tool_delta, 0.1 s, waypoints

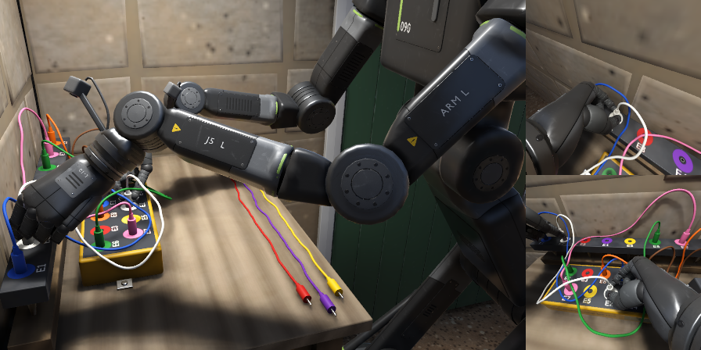R -242 385 769, 7 77 -63, -99 -2 -14, 0, tips 16 37 124, 16 58 126, 7 45 63, -10 43 56, -22 42 51. L -320 335 557, -59 77 23, 37 1 93, 0, tips 16 -38 123, 16 -59 125, 7 -45 63, -10 -43 56, -22 -41 51. Base. Camera 460, 1 41 91, 100 -2 0

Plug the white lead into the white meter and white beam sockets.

R491497508502497501500t504536481i508463479m500500501r500499500l500500501 L490501510499498499500t504465482i507536480r500500500l501500500 B499500500
